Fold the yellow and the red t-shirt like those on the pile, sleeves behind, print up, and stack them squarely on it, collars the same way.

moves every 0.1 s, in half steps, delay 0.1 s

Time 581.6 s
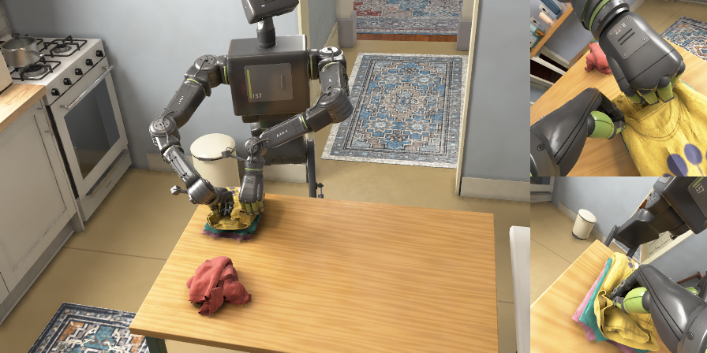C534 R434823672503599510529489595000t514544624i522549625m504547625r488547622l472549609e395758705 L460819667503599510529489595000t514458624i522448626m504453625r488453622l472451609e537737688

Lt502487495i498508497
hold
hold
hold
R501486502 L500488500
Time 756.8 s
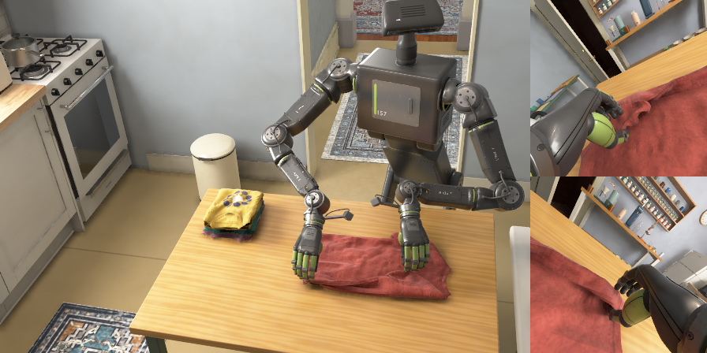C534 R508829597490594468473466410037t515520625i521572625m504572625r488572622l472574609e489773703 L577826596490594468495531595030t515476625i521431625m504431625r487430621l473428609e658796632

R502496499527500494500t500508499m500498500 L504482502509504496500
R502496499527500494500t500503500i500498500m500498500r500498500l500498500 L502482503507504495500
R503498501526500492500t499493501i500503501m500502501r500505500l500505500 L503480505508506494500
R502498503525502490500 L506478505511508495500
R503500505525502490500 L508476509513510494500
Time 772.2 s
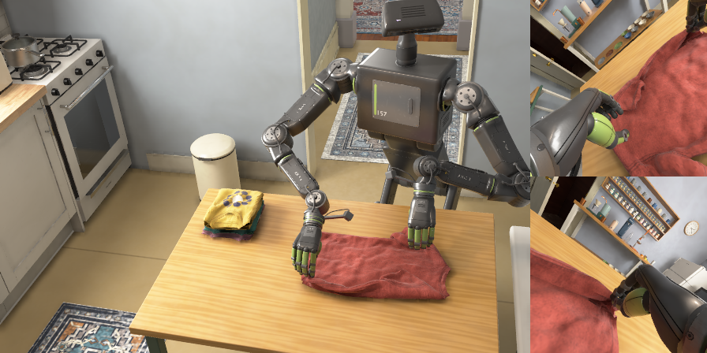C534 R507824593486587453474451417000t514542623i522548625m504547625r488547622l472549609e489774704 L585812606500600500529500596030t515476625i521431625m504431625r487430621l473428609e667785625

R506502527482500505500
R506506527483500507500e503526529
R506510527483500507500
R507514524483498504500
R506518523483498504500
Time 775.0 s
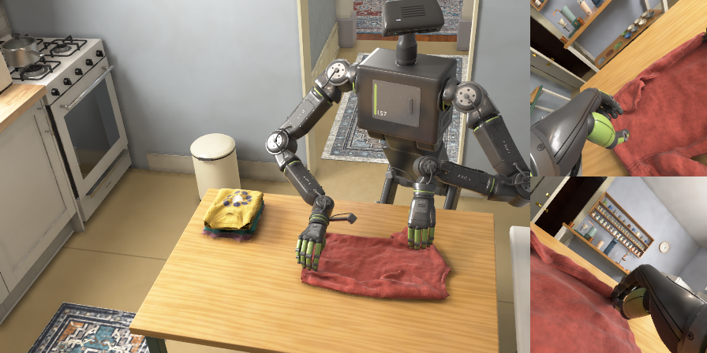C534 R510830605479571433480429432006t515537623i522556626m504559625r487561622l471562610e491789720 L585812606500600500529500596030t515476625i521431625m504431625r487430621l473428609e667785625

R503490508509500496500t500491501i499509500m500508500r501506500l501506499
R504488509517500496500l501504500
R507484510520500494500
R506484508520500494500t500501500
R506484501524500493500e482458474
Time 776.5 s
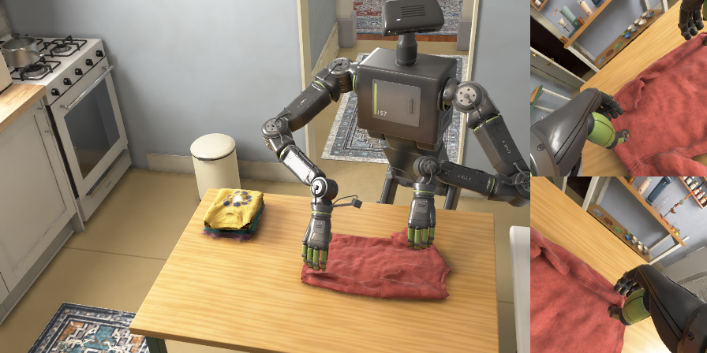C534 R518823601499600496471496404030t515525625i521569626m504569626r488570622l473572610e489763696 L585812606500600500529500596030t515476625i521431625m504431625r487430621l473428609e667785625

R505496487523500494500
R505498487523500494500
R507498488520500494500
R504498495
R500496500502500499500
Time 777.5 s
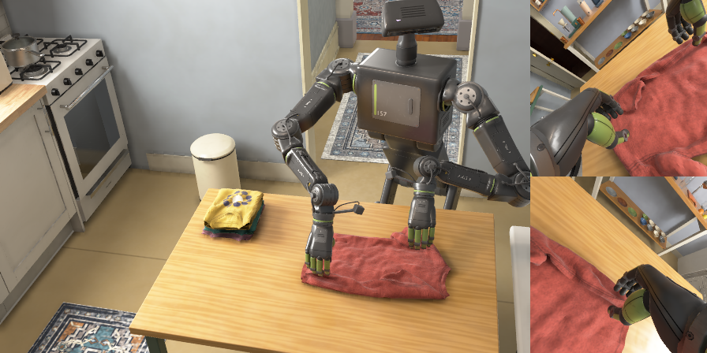C534 R521822597505599516471517406030t515525625i521569626m504569626r488570622l473572610e497758685 L585812606500600500530500595030t515476625i521431625m504431625r487430621l473428609e667785625

R575498471503500501500 L529498504500514500500
R571498473 L528498505500514500500
R562500477e553496468 L523498506500514500500
R546500483 L518498505500512500500
R533498487 L513496505500512500500
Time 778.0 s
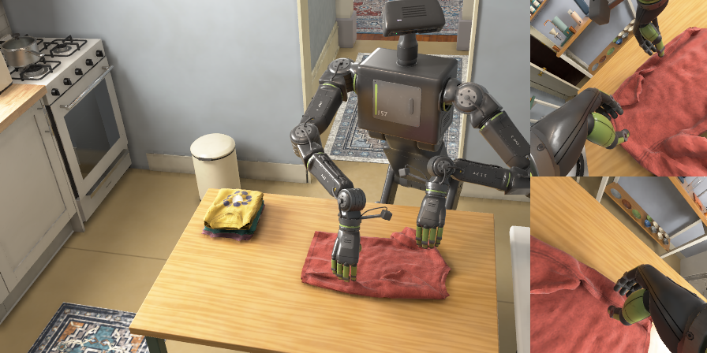C534 R540823590505598518472519406030t515525625i521569626m504569626r488570622l473572610e511759675 L593812607500600500542500591030t515476625i521431625m504431625r487430621l473428609e678779627

R524500493 L509496506500514500500
R515504497502500499500 L508496504500510500500
R507510500 L508498504500506500500
R503516501 L505498504500504500500
R503518501 L502498503500504500500
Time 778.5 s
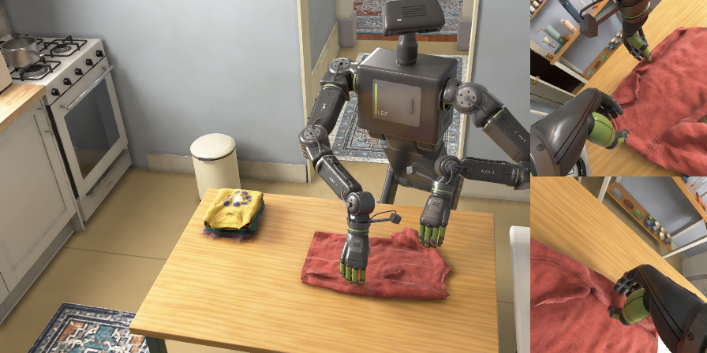C534 R545825587505598519472520406030t515525625i521569626m504569626r488570622l473572610e518759672 L595812607500600500550500587030t515476625i521431625m504431625r487430621l473428609e684775628

R503516501502500499500 L502498503500504500500
R501512502 L502498503500504500500
R501508504
R501502509
R502500513
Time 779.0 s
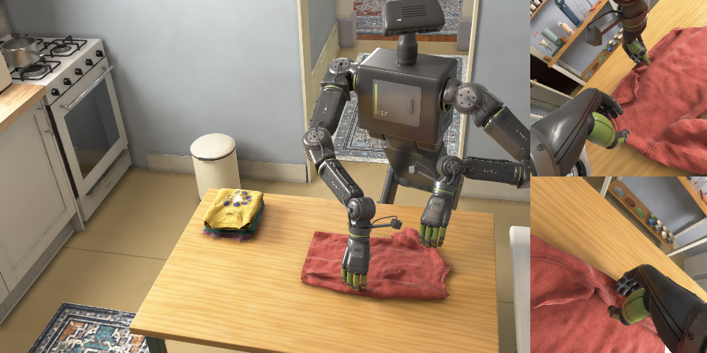C534 R545829587506598520472521406030t515525625i521569626m504569626r488570622l473572610e521762672 L596812608500600500553500585030t515476625i521431625m504431625r487430621l473428609e686773628

R502500518
R505500521
R506498523
R505498525
R505498525
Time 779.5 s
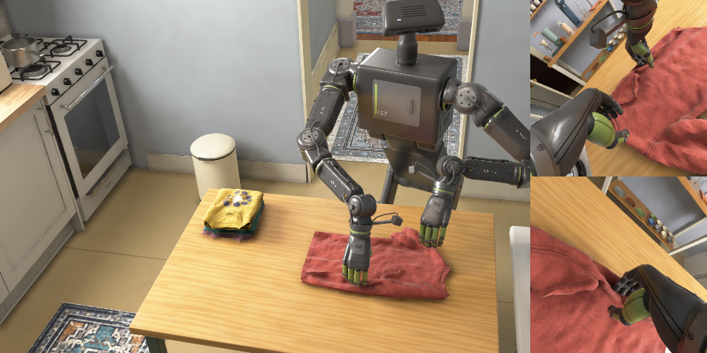C534 R546829592506598520472520406030t515525625i521569626m504569626r488570622l473572610e516763674 L596812608500600500553500585030t515476625i521431625m504431625r487430621l473428609e686773628

R505498518
hold
hold
hold
hold
R499488503497500499500t500502500i500498500m500499500r500495500l500495500e494488499 L499498506498508501500
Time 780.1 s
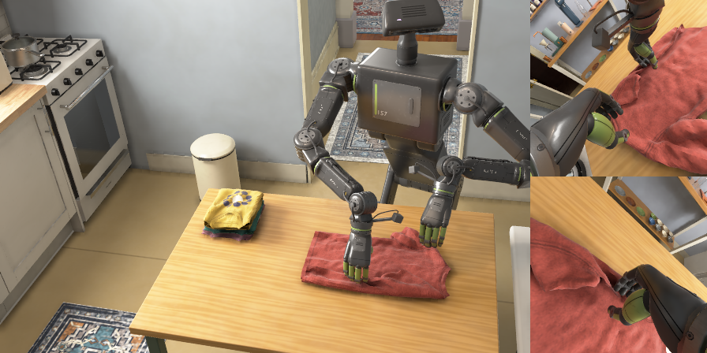C534 R547829595506598520472521406030t515525625i521569626m504569626r488570622l473572610e514763675 L596812608500600500553500585030t515476625i521431625m504431625r487430621l473428609e686773628

R498476504496500501500r500498500l500498500 L498500508498514501500
R496466508494504502500 L498502511500520500500
R491460516492506503500m500499500 L498504511500526500500
R478456535491510504500 L498504511500526500500
R462460555491514504500 L500504510500524500500
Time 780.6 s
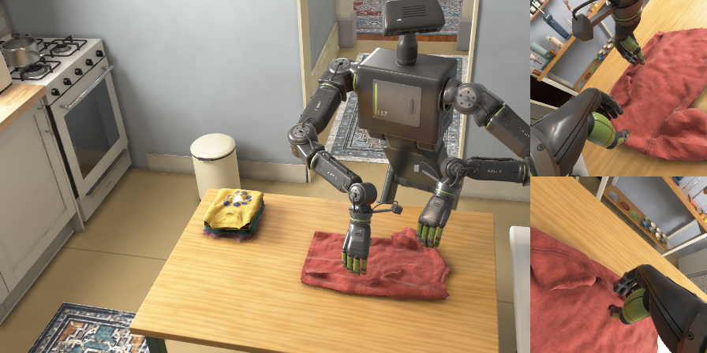C534 R546822597505599514468515406026t515526625i521567626m504568625r488568622l473569610e509759676 L596813609500600500567500574030t515476625i521431625m504431625r487430621l473428609e689770629

R455466569491514504500 L498504511500524500500
R454476575491514504500e436490551 L498504511500522500500
R460488573492512503500e445492550 L501502509500518500500
R469496572496510501500 L503500508501516502500
R475498573497510502500 L501502509500514500500
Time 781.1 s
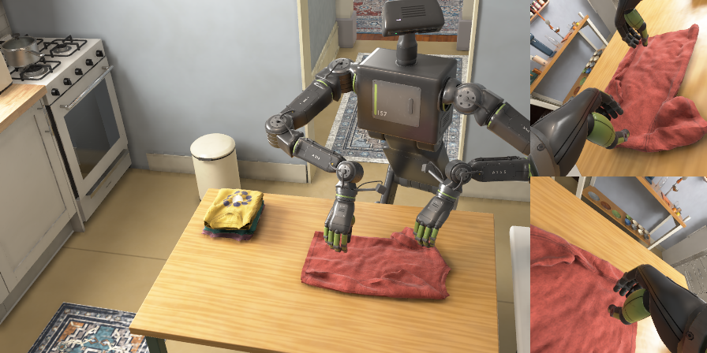C534 R534815617503600504455505411026t515526625i521567626m504567625r488568622l473569610e489757692 L596815611500600500581500558030t515476625i521431625m504431625r487430621l473428609e693765630

R476500575497510502500 L500502507500512500500
R477500576497510502500 L500500507498514501500
R480498577497510502500 L500500507500514500500
R488498564498508501500 L500500507500510500500
R493498546498506501500e485496525 L499498506500506500500
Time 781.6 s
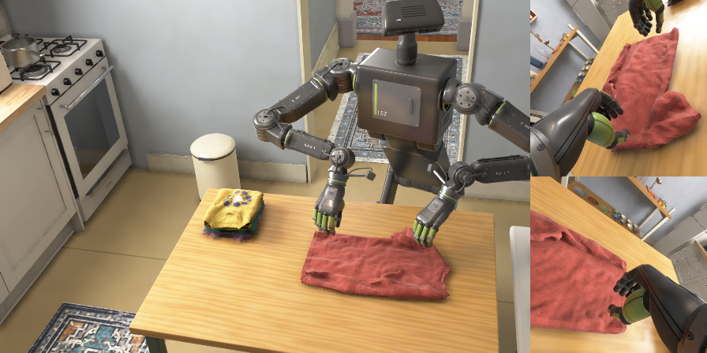C534 R528816636501600500447500415026t515526625i521567626m504567625r488568622l473569610e481759706 L596816613500600500588500548030t515476625i521431625m504431625r487430621l473428609e694763630

R495498525 L501498504500504500500
hold
hold
hold
L499498503 B500499501
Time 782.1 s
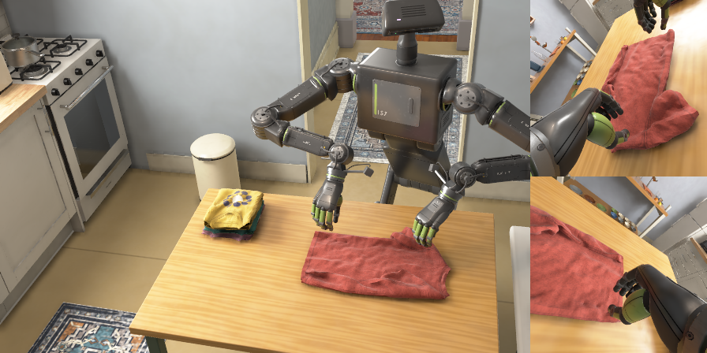C534 R528816639500600500446500416026t515526625i521567626m504567625r488568622l473569610e480758707 L596816613500600500589500546030t515476625i521431625m504431625r487430621l473428609e694763630

B499492508
B497479521
B496464535
B495452546
B494446552
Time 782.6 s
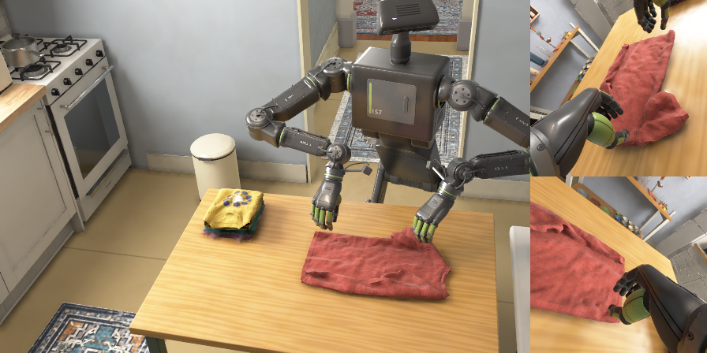C534 R526815640500600500453500412026t515526625i521567626m504567625r488568622l473569610e474758706 L596816620500600500585500553030t515476625i521431625m504431625r487430621l473428609e692764641

B494445553
B495449549
R507500495 B496457542
B497470530
B498485516
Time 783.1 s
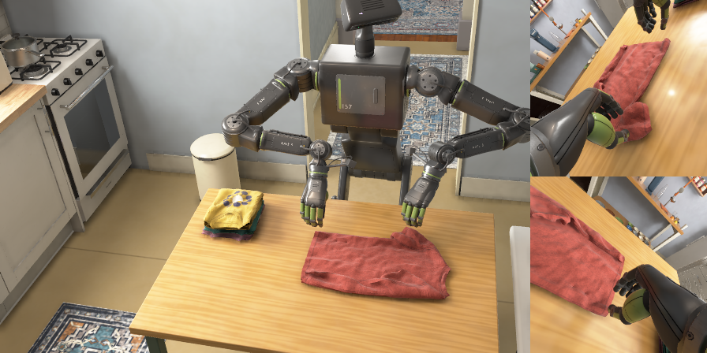C534 R518816645501600500470500405026t515526625i521567626m504567625r488568622l473569610e456758699 L591815638500600500574500567030t515476625i521431625m504431625r487430621l473428609e683763677

hold
hold
hold
hold
hold
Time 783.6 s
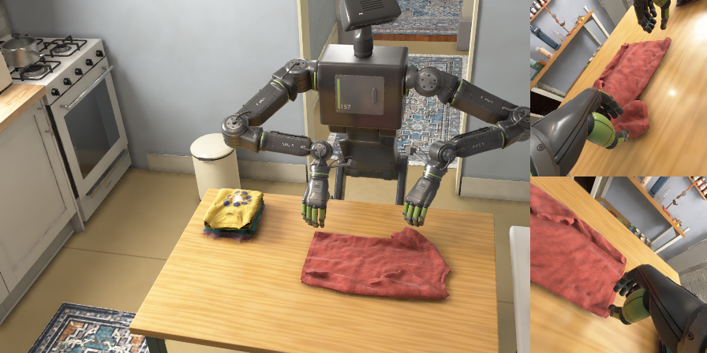C534 R520816644500600500471500404026t515526625i521567626m504567625r488568622l473569610e454758697 L592816638500600500573500569030t515476625i521431625m504431625r487430621l473428609e682763682

hold
hold
hold
R501500502
R499504503 L499504506500504500500
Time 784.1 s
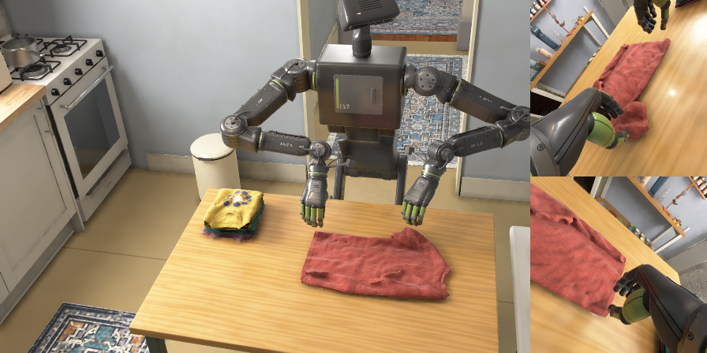C534 R519816644500600500471500404026t515526625i521567626m504567625r488568622l473569610e454758697 L591816638500600500573500569030t515476625i521431625m504431625r487430621l473428609e681763682

R499512506 L497512509500508500500
R498522508 L496520512500510500500
R500528510 L496526512500512500500
R500530507 L498532511500514500500
R501530504 L498532508500514500500
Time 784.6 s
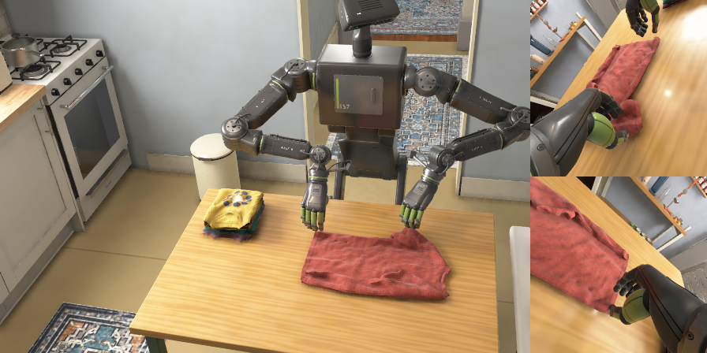C534 R519821646500600500471500404026t515526625i521567626m504567625r488568622l473569610e455761698 L591821641500600500579500562030t515476625i521431625m504431625r487430621l473428609e681764682

R502530506 L499530506
R501528504 L499530506
R498524504 L499526503
R498516504e503502498 L498516501
Re502496496 L499506503
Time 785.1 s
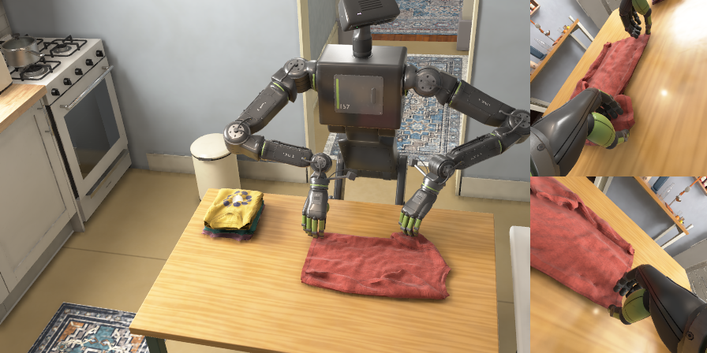C534 R519829646500600500471500404026t515526625i521567626m504567625r488568622l473569610e456766699 L591830641500600500582500558030t515476625i521431625m504431625r487430621l473428609e681767683

L499500503500502500500
R498498501
hold
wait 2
R499502503498500501500 L499502503498500501500
R499506503 L499504503497500502500
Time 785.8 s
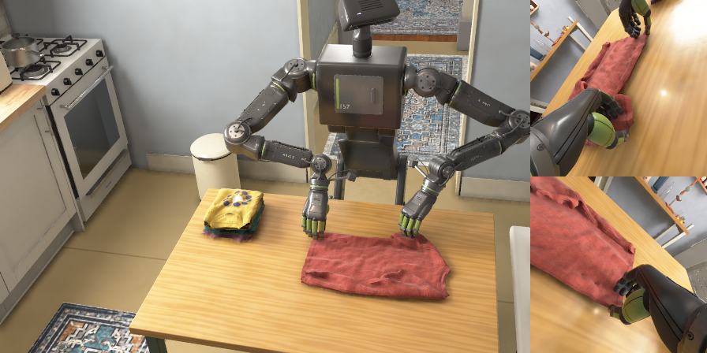C534 R519830646500600500471500404026t515526625i521567626m504567625r488568622l473569610e456765699 L591830641500600500582500557030t515476625i521431625m504431625r487430621l473428609e680767683

R499506503497500502500 L499504503498498504500
R499506503496500501500 L498504501
R499508503496500501500 L499506503497500502500
R499508503 L499506503
R499506503496500501500 L501504502498500504500
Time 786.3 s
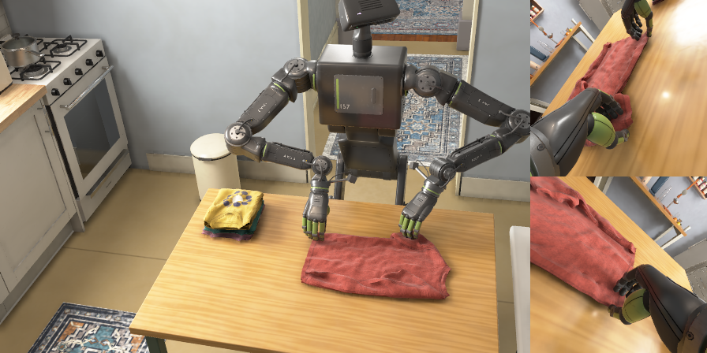C534 R519832646499600497471497404026t515526625i521567626m504567625r488568622l473569610e456767699 L591832641497600498582503558030t515476625i521431625m504431625r487430621l473428609e681768685

R499506503 L498504501
hold
hold
hold
R497502499t500505500i500494500m500495500r500494500l500495500 Lt500494500i500504500m500505500r500505500l500505500
R496502498 L496498501
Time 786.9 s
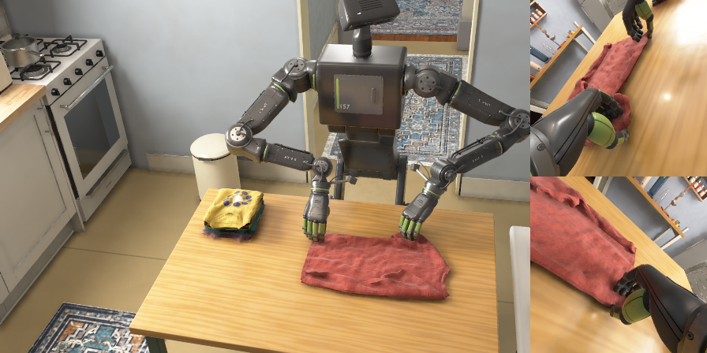C534 R519833646499600495471495404026t515527624i521567626m504567625r488568622l473569610e457768700 L591834641496600497582505557030t515476625i521431625m504431625r487430621l473428609e681768685

R495502496t500506500i500494500m500494500r500494500l500494500 Lt500494500i500505500m500505500r500505500l500505500
R494502495t500506500i500494500m500494500r500494500l500494500 L496498498t500495500i500505500m500505500r500505500l500505500
R495502496t500506500i500494500m500495500r500494500l500494500 L496498498t500495500i500505500m500505500r500505500l500505500
R495502496t500507500i500494500m500494500r500494499l500494500 L496498501t500495500i500505500m500505500r500505500l500505500
R497502495t500507499i500493499m500494499r500494499l500494499 L496498501t500495500i500505500m500505500r500505500l500505500
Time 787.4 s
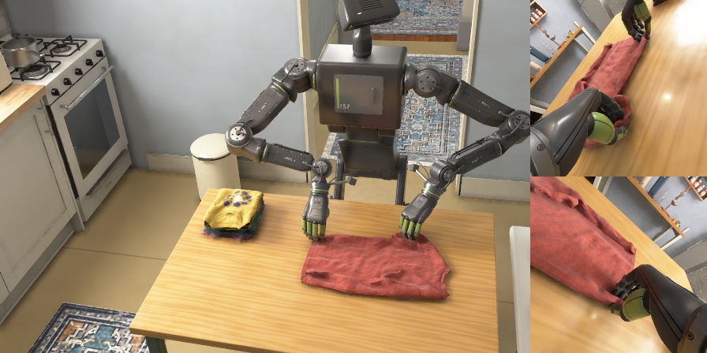C534 R519833645499600495471495404012t515532625i521558626m504559626r488558622l472561610e457768699 L590834641496600497582505557014t515467625i521438625m504438625r487438622l473436609e681769685

R497502495t500508499i500493499m500494500r500494500l500494499 L494498499t500495500i500505500m500505500r500505500l500505500
R496502498t500508499i500494499m500495500l500494500 Lt500495500i500505500m500505500r500505500l500505500
Ri500494499m500495500r500495500l500495500 L496498501t500494500i500505500m500506500r500505500l500505500
Rt500505499m500494500r500496500l500496500 Lt500494500i500505500m500506500r500505500l500505500
Rt501515495i499493497m501496498 Lt500493499i500506499m500506499r500505500l500505500
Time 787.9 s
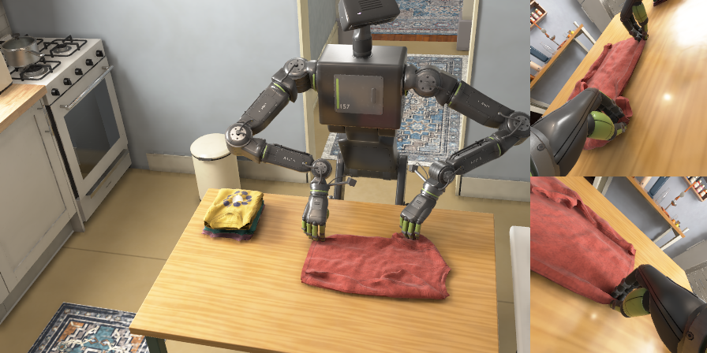C534 R519833644499600495471495404001t515536626i522552626m504552626r488550622l472552609e457768699 L589834640496600497582505558001t515461625i521445626m504446626r487445622l472444609e680770684

Rt502527490i498487495m501493496 Lt500492499i500507499m500507499r500505500l500506500
Rt504536484i498483492m501492495 Lt500496498i500508498r500505500
Lt501485495i499508497m501504498
Rt504533485 Lt502471489i498516494m501509496
Lt504461484i498519492m501511495
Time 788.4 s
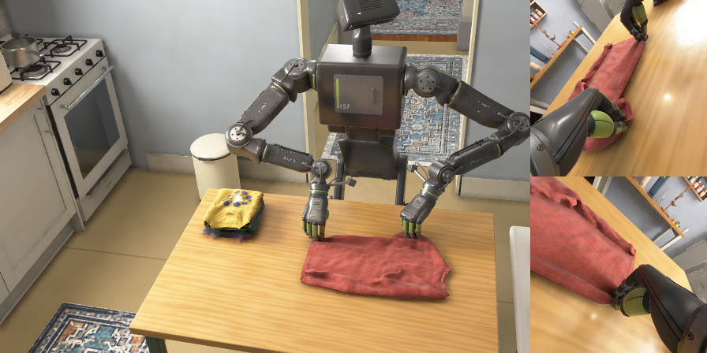C534 R519833644499600495471495404000t514539625i520552626m504550626r488547622l472549609e457768699 L589833640496600497582505557000t515463626i521448626m503451626r487453622l472451609e680770684

hold
hold
hold
hold
hold
R498498501503500501500 L499488498502498499500
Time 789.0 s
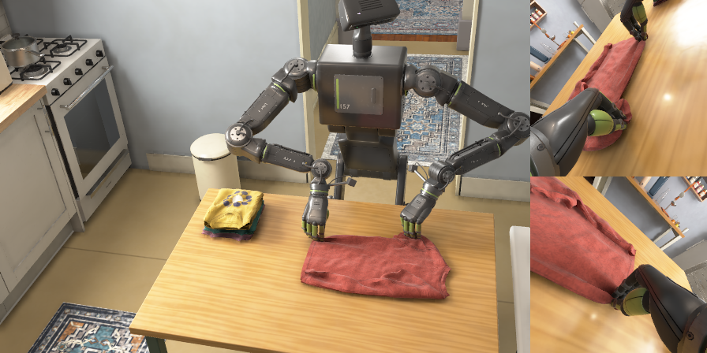C534 R519833644499600495471495404000t514539625i519552626m503550625r488547622l472549609e457768699 L589834640496600497582505557000t515460626i521447626m502452626r487454622l472451609e680770684

R497494499506500498500 L498478497503496498500
R497488495511500495500 L496468491504492495500
R495482493514500495500 L495460486507490493500
R495482493515502497500 L494460485507488493500
R495484493514500495500 L493464483508486494500
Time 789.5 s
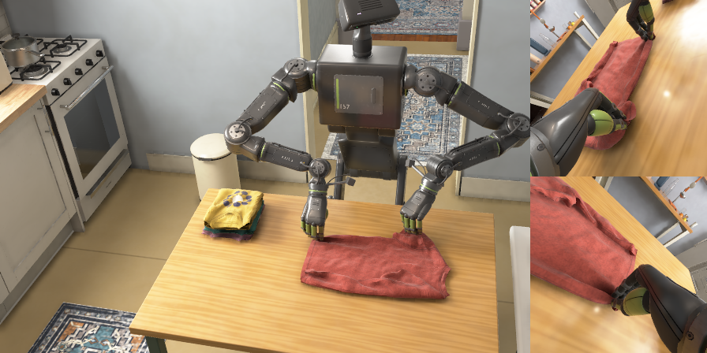C534 R518831642501600504471504404000t514540625i519552626m503550626r488547622l472549609e456765698 L589826637500600502578499563000t516460626i521447626m502453626r487454622l472451609e679769682

R496484491514500495500 L493468478508484494500
R494484492515500494500 L492468474507482495500
R496484491515500494500 L491470472507480495500
R495486489514500495500e504480488 L491474470508480494500
R495488489515500497500 L490480468508482494500
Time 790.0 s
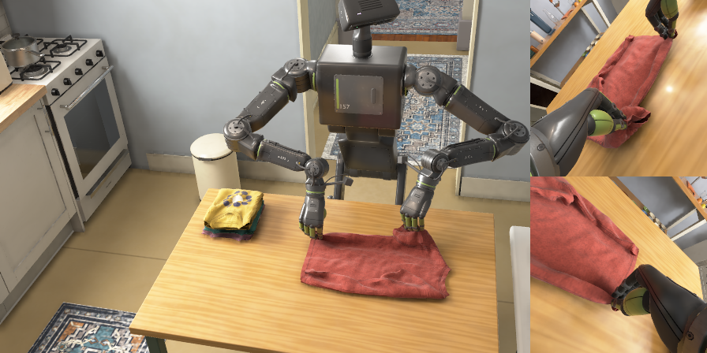C534 R517827640506598518471519406000t514540625i519552626m503550626r488547622l472549609e457761696 L587818631503599510566491575000t516460626i521447626m502453626r487454622l472451609e673772675

R493490490517500496500 L490484468507482495500
R494496492514500495500 L490490468505480494500
R496496491514500495500 L490496471505480494500
R496498491514500495500 L491498472507482493500
R496500491512500497500 L491498472507482493500
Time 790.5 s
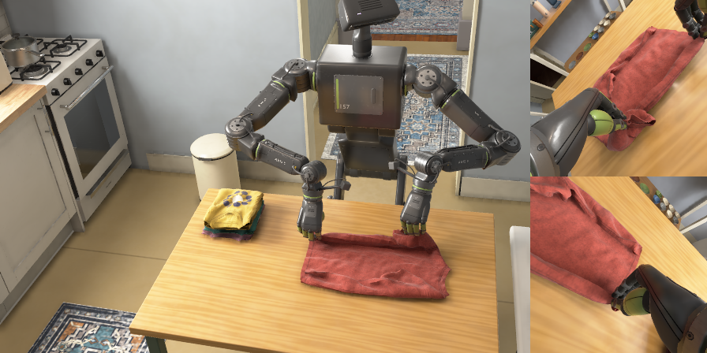C534 R516826637510594532472534410000t514540625i519552626m503550626r488547622l472549609e459758693 L584816622506598518550482585000t515460626i521447626m502453626r487454622l472451609e664775668

R493500490512500497500 L490498471507482493500
R493500490514500495500 L491498472507482493500
R494500492514500495500 L491498472505480494500
R494500492512500497500 L491498472504480492500
R496500491512500497500 L490498471506482491500
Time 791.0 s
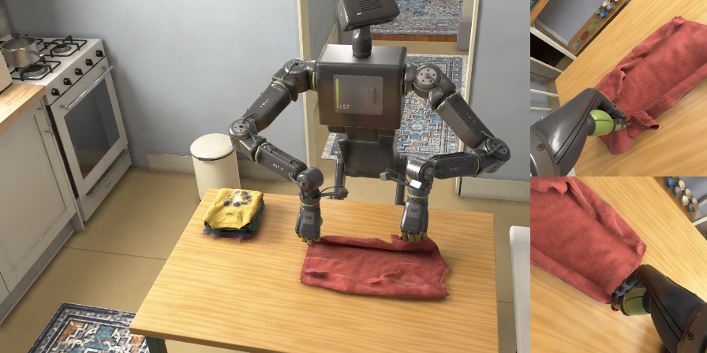C534 R515826635513589544474546415000t514540625i519553626m503550626r488547622l472549609e462758690 L582816614508596526532473591000t515460626i522447626m502453626r487454622l472451609e654777661

R496502491514500495500 L490500471507482493500
R494504492514500495500 L490504471506482491500
R495504493512500497500 L491510472506482491500
R494506492512500497500 L491516472506482491500
R496508491514500495500 L490522471506482491500
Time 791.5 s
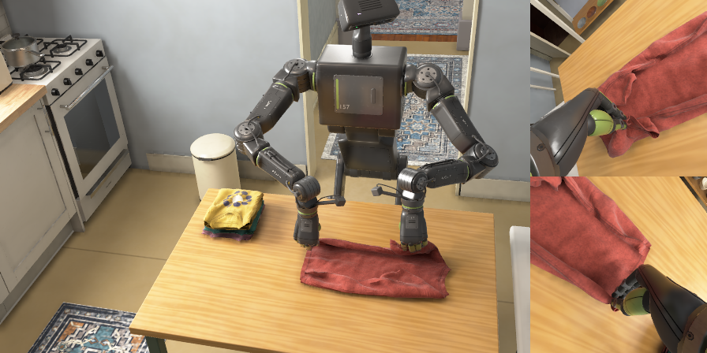C534 R514827632517582555476558422000t514540625i519553626m503550626r488547622l472549609e466759687 L580818605510593534514465593000t515459626i522447626m502453626r487454622l472451609e643777655

R496508491514500495500 L491526472508484490500
R497508492512500497500 L491528472505484489500
R497506495509500496500 L491524477504486492500
R496504498508500497500 L493516486504490495500
R498502501 L495506493501494497500
